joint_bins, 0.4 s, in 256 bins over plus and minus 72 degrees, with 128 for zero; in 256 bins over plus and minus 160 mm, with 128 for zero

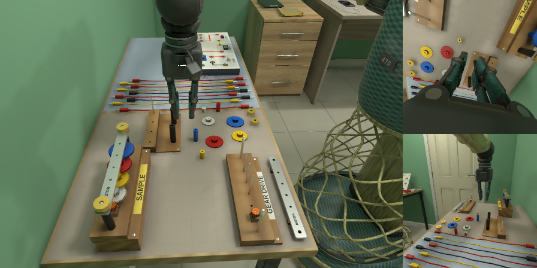R joints 109 20 72 92 -72 -78 -16, 763 60 140, 1 1 -100, 99 -12 0, 22. Torso joints 551. Camera 817 576 499, -14 -75 -65, -98 18 1

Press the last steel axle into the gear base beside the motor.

127 138 126 123 127 126 113 50 128
